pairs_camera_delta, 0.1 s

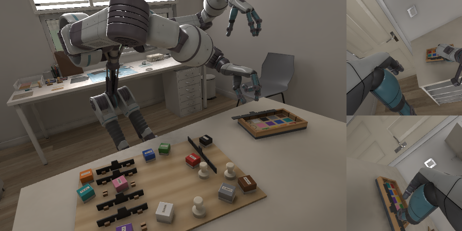R 318 -73 817, 20 98 -5, 74 -19 -65, 16, tips 21 33 153, 23 84 155, 9 54 93. L 340 -414 981, 10 89 45, -70 -26 67, 119, tips 22 14 152, 30 -130 154, 6 -130 154. Camera 425, -10 -89 -44

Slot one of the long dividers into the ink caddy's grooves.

R: position x=-1 y=+1 z=+2 rotation rx=-0.8 ry=+9.9 rz=-0.7 grip=-1 thumb thumb_x=+0 thumb_y=+0 thumb_z=+0 index index_x=+0 index_y=+0 index_z=+0 middle middle_x=+0 middle_y=+0 middle_z=+0 | L: position x=+0 y=+0 z=+0
